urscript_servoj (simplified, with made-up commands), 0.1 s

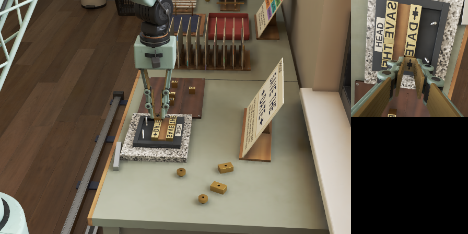R joints 31 32 115 0 33 145, 610 -346 67, 0 0 -100, -8 100 0, 20. Torso joints 54. Base. Camera -830 -664 923, 84 15 -51, 17 -99 -2
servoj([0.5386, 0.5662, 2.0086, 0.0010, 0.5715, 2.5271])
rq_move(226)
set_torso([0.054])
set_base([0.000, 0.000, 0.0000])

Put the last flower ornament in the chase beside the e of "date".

servoj([0.5398, 0.5735, 2.0122, 0.0010, 0.5584, 2.5257])
rq_move(237)
set_base([0.000, 0.000, 0.0002])
